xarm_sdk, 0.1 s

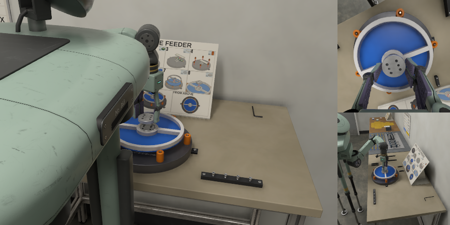R 541 -101 119, 0 0 -100, 38 92 0, 58. Base. Camera -343 -310 589, 88 14 -45, 18 -98 4
arm.set_servo_cartesian([541.2, -101.0, 119.1, -179.9, 0.0, 157.4])
arm.set_gripper_position(409)
base.move(0.0, 0.0, 0.0)

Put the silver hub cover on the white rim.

arm.set_servo_cartesian([541.6, -102.0, 109.5, -179.9, 0.0, 157.2])
arm.set_gripper_position(368)
base.move(-0.1, 0.1, 0.0)
